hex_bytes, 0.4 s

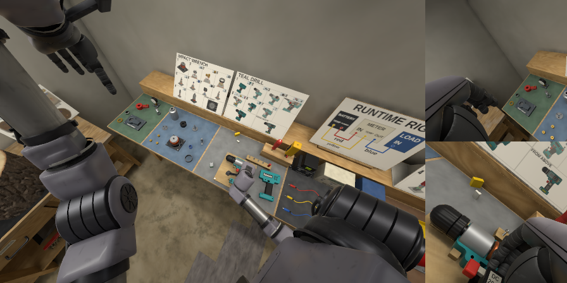R 178 833 255, 0 100 -1, 47 1 88, 22, tips 15 28 124, 22 65 125, 5 66 125, -12 42 56, -28 39 52. L -273 227 309, 0 100 0, 67 0 -74, 96, tips 15 12 123, 26 -105 124, 5 -106 125, -16 -106 122, -40 -102 103. Base. Head -42 61. Camera 1725, 0 87 49, 100 0 0

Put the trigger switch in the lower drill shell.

80780185580184181EEC9800800800800800800800800800800800800800800800800800800800800800000800800800800800800800800800800800800800800800800800800800800
